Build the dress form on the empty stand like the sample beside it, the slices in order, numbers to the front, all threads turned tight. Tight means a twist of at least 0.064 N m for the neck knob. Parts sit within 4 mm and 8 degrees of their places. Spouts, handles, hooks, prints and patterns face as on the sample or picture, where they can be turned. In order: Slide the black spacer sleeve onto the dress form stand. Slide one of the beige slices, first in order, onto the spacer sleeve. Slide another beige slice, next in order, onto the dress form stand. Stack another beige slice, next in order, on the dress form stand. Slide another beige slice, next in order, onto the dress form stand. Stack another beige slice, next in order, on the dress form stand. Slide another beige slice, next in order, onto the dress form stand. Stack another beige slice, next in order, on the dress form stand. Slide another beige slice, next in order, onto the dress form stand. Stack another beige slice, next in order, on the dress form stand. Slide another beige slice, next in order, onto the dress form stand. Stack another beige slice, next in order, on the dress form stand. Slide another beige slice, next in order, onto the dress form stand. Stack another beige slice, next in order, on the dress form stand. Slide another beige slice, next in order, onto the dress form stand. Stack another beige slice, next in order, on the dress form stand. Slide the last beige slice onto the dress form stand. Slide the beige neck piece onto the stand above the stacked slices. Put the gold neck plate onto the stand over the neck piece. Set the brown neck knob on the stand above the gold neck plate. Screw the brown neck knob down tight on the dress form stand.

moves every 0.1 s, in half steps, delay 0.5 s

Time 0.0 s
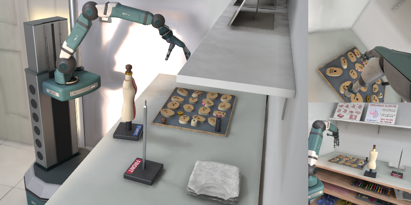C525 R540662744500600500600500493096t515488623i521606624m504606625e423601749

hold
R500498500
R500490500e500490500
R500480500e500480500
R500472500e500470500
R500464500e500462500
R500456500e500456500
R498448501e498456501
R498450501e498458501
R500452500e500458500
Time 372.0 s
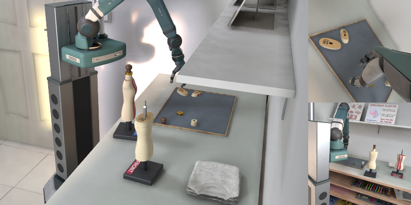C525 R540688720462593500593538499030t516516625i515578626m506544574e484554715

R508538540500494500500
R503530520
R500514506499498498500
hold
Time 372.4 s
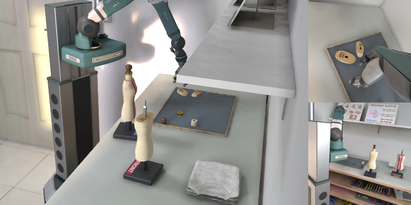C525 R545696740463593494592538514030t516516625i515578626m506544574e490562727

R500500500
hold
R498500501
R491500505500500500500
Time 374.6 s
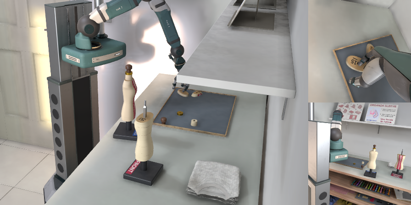C525 R545708744463593493591537517030t516516625i515577625m506544574e496571731

R504502447500510500500
R505502449500510500500
R505502449501512502500
R505502449501512502500
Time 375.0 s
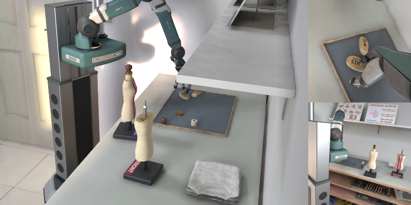C525 R546708736463593496592537511030t516516625i515577625m506544574e497571727

R504502447500510500500
R503502452500510500500
R504502458500508500500
R503502467500506500500i499503501
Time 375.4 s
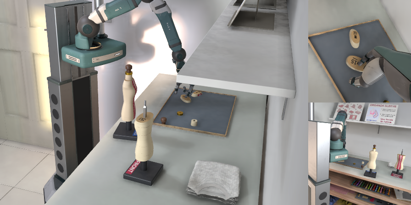C525 R547708726463593499593537503030t516516625i515577625m506544574e497571721

R502500478500504500500
R501488487
R502478493
R508480493501502502500i500500499
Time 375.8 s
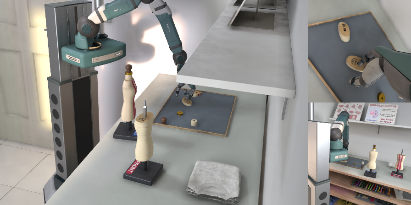C525 R548708717463593502593537496030t516516625i515577625m506544574e497571715

R519488489i501498499
R534500483500502500500
R544506480500504500500
R538506482i500499500
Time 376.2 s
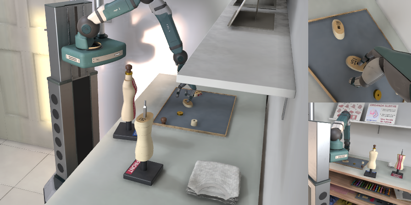C525 R549706713463593503593537494031t516516625i514580626m506544574e497571713

R527502488
R512502493
R505500496
hold
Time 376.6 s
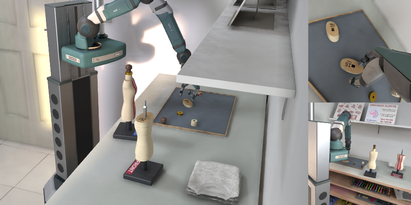C525 R554704710463593503592538492030t516516625i515578625m506544574e497571712

hold
R495500491500504500500
R492502484
R493510486500504500500
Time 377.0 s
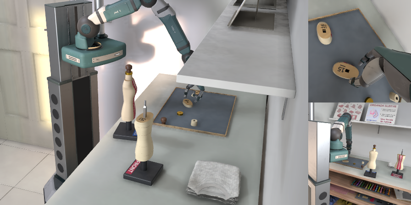C525 R559705708462593504592538491030t516516625i515577625m506544574e499575710

R497518493
R499520496
R497518499
R491510499
R485504499
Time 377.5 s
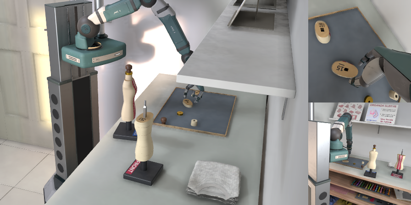C525 R558705706462593504592538489030t516516625i515577625m506544574e499575709

R473500497
R463500497500502500500
R457500499
R455500504
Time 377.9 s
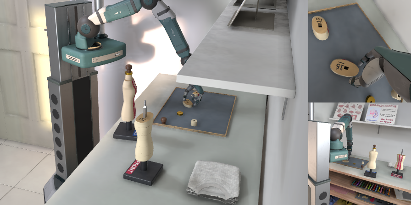C525 R557709705462593505592538489030t516516625i515577625m506544574e500577708

R455500510
R457500516500498500500
R459500522500496500500
R463500527500494500500
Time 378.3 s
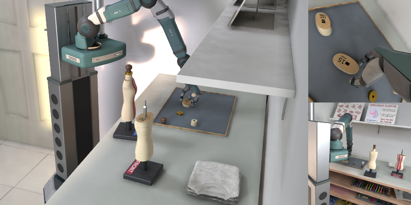C525 R551710705463593505592538488030t516516625i515577625m506544574e498574708

R468500533500492500500
R472500538500490500500
R477500543501490502500
R484500544501490502500
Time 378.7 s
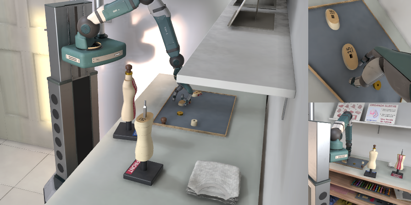C525 R543710707463593505592537488030t516516625i515577625m506544574e496571709

R492500541500490500500
R498500539500490500500
R500500530500492500500
R501498521
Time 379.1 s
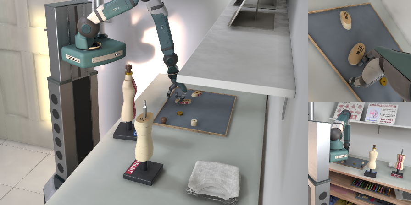C525 R535710715463593502593537494030t516516625i515577625m506544574e495568714

R501486508500498500500
R501474502t500494500i500506500
R504478499500502500500t500483500i500518500
R506488500502506499500t500477499i500524499
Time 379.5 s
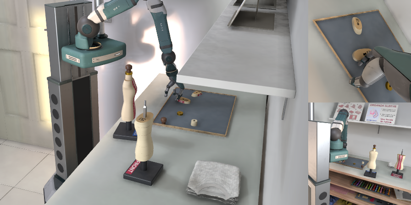C525 R533710722463593500593537500029t516516625i515577625m506544574e495568718

R511494500503512497500t499481499i500518499
R513496501506520493500t500490499i501511499
R515498501509528490500i500504500
R517498500510534488500
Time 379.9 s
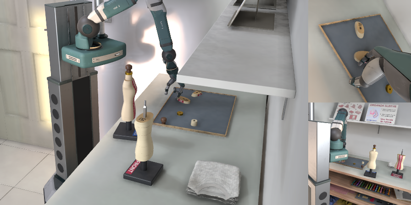C525 R533707724463593499593537503031t516515625i515578625m506544574e494565720

R519496499513538482500i500499500
R522496501516538479500
R520498501516534475500
R522498501515530471500i500503499
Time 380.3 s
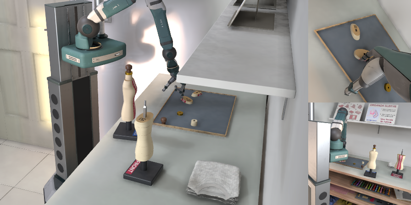C525 R536705725465594504594535495067t515491624i515603625m506544574e493564719

R522498502516526468500
R525496504515522467500
R525498504512516470500
R523498504511510477500
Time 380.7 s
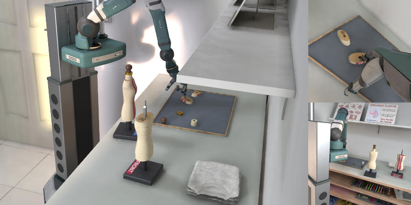C525 R540704726480596521593525473065t515491624i515600626m506544574e493564718

R518500504507506485500
R514500503505504490500
hold
hold
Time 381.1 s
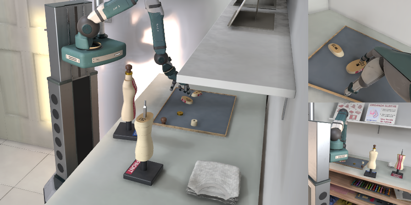C525 R547704727510593534589507455065t515491624i515600626m506544574e496569718

R500500500499500498500
hold
hold
R499500503498498505500t500507501i500497500
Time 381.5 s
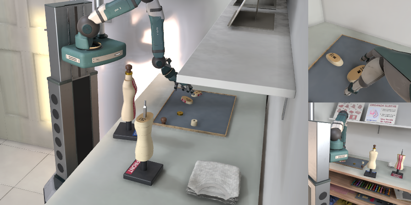C525 R551703728521590538587500452065t515491624i515600626m506544574e497571719

R500500506496494512500t500513501i500491500
R502498510492490518500t500512500
R502498510489486523500t500509499i500495498
R500498513487482528500t500509499i500493499
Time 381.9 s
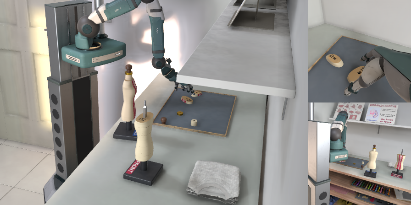C525 R552703728522590538587499451065t515491624i515600626m506544574e497571719

R500498513485476529500t500511500i500490500
R502498512484472527500t500502500i500498500
R502500512486472525500t500504500i500497500m500500498
R502500512485470523500i500496500m500499500
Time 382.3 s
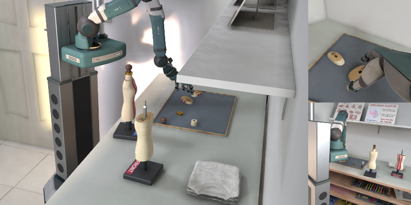C525 R551704729514592536589504455050t516503625i515591627m506544574e496569719

R502500512486466520500
R502500512487464518500t500503500i500496500m500500501
R500502511488464515500t500504500i500496500m500500499
R500502511489468511500t500502500i500498500m500501500
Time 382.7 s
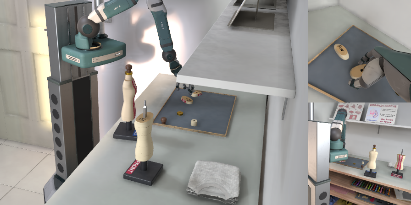C525 R551704731489596526593519469036t516513624i515583626m506544574e494567721

R499502509492472507500t500503500i500496500m500500499
R498502507495480504500t500499500i500501500m500500501
R498502505497488503500
R500506504498494501500
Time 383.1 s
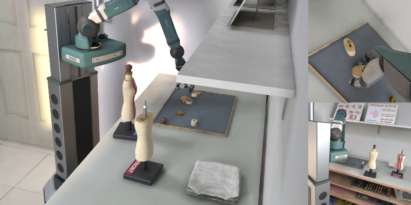C525 R550704733470595511595531490031t515515624i515579626m506543574e495568723

R499512503
R498518501500500500500
R500522500
R500520500
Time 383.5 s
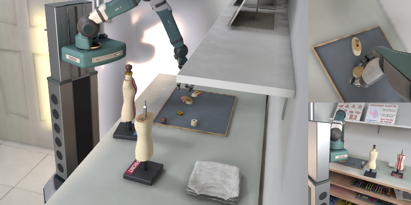C525 R550704734463593498593537507027t516517624i515576626m506543574e496570725

R500512500
R497506497
R495502493
R490500491500502500500
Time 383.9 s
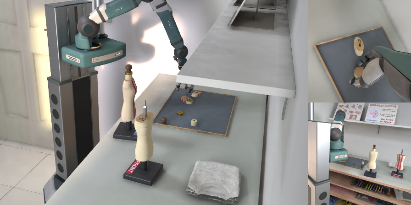C525 R550707735463593496592538509029t515516624i515578626m506543575e498573725

R484500491
R479500489500502500500
R478500487500502500500
R483500489i499499499
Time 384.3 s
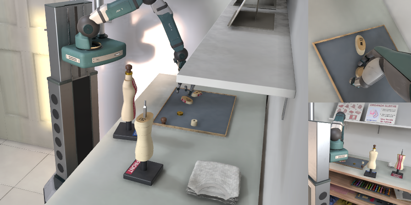C525 R549710735463593496592537509029t515516624i515578626m506543575e498574725

R490498491500502500500
R497486497
R502476499t500494500i500507500
R504480499500504500500t500482500i501519501
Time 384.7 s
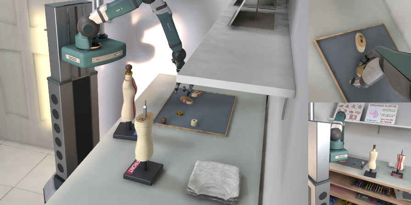C525 R547710733463593497592537508029t515516624i516578626m506543575e498572724

R504488494502508499500t500476500i501524500
R505496490506518498500
R506498487509530495500i500508499
R507500485511540489500
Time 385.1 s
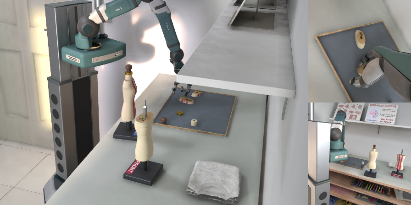C525 R544708731463593497593537507029t515516624i515577625m506543575e496570723

R506500483514544486500
R506500483515544484500
R508500480516544479500
R506502481516542475500
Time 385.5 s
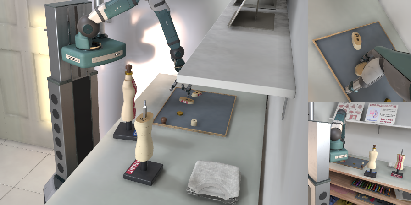C525 R545705730464593501593536501064t515493625i515600625m506543575e495568723

R506502481517538472500
R508504480518534468500
R507504478516530464500
R507506478515526465500
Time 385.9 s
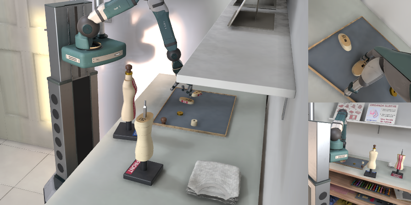C525 R547706727479595522592527472067t515491624i515603625m506543575e495568719

R508506480513520467500
R508506482508514476500
R506506487505508485500
R504502492502504493500
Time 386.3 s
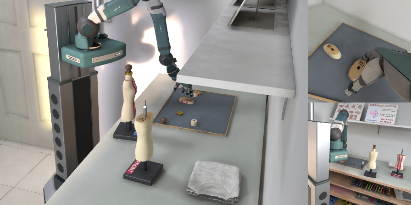C525 R550706724504593536586515452067t515491624i515603625m506543575e496569717

hold
hold
hold
R504504505498498501500
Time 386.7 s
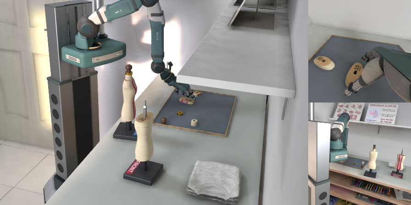C525 R553707720532585542579500439067t515491624i515603625m506543575e500577714

R507508508497494503500
R505514507496494506500
R503518503496494506500
R501520502
R500518500t500506501i500495501
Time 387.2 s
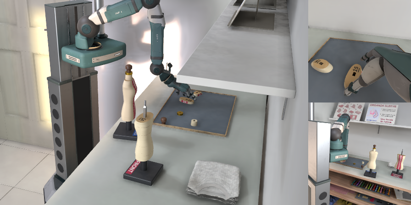C525 R553707720534585542579499438067t515491624i515603625m506543575e500577714

R500510500
Rt500505500i500495500
Rt500503500i500496500
Rt499500500i500499500
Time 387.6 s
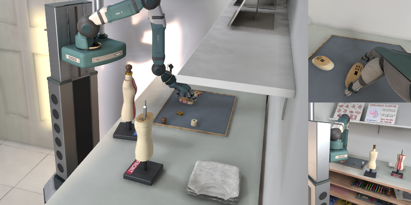C525 R554710721529587540581500441067t515491624i515603625m506543575e501579714

Rt500505501i500495501m500500497
Rt500507502i500494502
R499500498505506496500t501508501i500493501m500500497
R497502499512512491500t500507501m500500497
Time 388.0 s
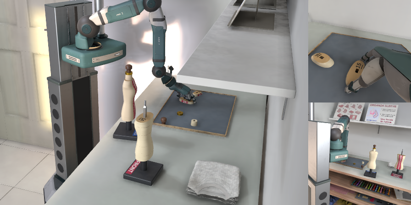C525 R554712721529587540581500442059t516496625i515597625m506543575e502581714

R495504498522520483500m500500497
R495504498528524477500i500493501m500500497
R493506498528524472500m500500497
R493506498528520472500m500500497
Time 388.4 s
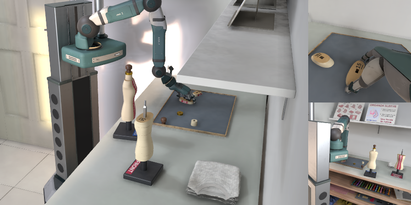C525 R554712721529587540581500442058t515497625i515597626m506543572e502581714

R495506498521514477500
R497504499513508484500m500500497
R499500498502502495500
R502496499494496507500
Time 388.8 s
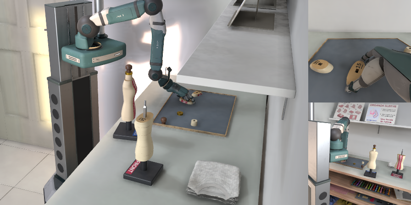C525 R554712721544577547573500432058t515497625i515596626m506544569e504586714

R503494501488492513500m500501499
R503492501487490516500
R502492499488492513500
R502492499491494510500
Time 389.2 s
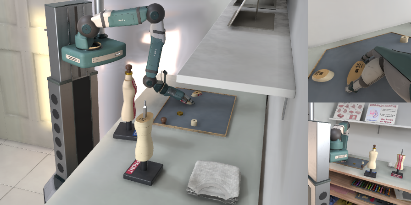C525 R554713721561560552565500424057t515497625i515596626m506544565e507595714

R502486499494496507500
R500480500
R500476500
R500480500
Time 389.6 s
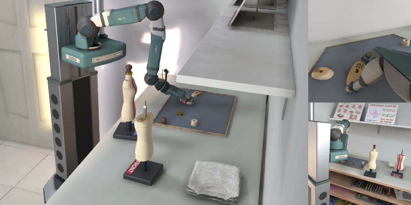C525 R554712721552569550569500428058t515497625i515596626m506544564e505589714

hold
hold
hold
R499484498
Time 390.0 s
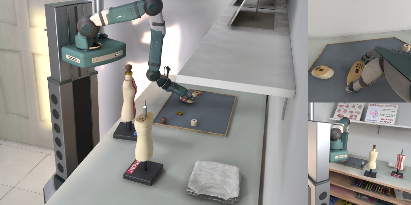C525 R554709721548573548571500429058t515497625i515596626m506545563e503584714

R498468494
R493450481500504500500
R489440466500508500500
R484436444500514500500
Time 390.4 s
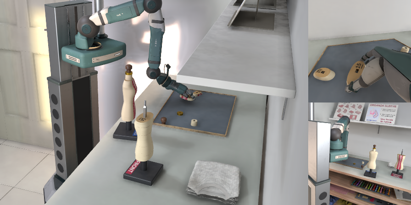C525 R554707721548573548571500429058t515497625i515596626m506545563e503582714

R477438427500518500500
R475446415500520500500
R472454408500522500500
R473462403500524500500
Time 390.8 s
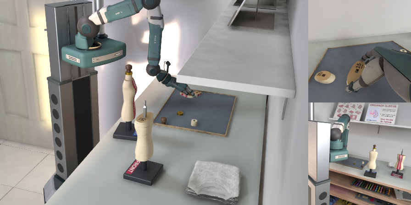C525 R553701719549573548570500428058t515497625i515596626m506545563e500576713

R472466402500524500500
R471466400500524500500
R471464400500524500500
R470464402498522501500
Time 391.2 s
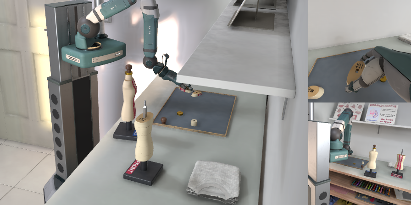C525 R548686702555573541559500419058t515497625i515596626m506545563e489562703

R470462402498522501500
R470460402500522500500
R470458402500522500500
R471456404500522500500
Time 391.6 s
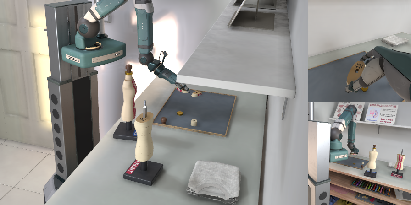C525 R543679681562573531544501410058t515497625i515596626m506545563e480555694

R471454404500522500500
R471452404500520500500
R471450406498518501500
R472448408498518501500
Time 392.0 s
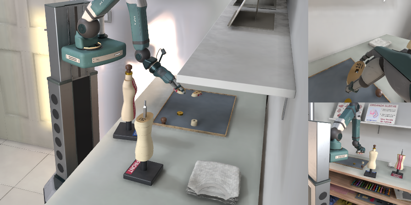C525 R537670660566573520529501404058t515497625i515596626m506545563e470549689

R472446408500518500500
R472446408500518500500
R470446409500518500500
R470448409500516500500
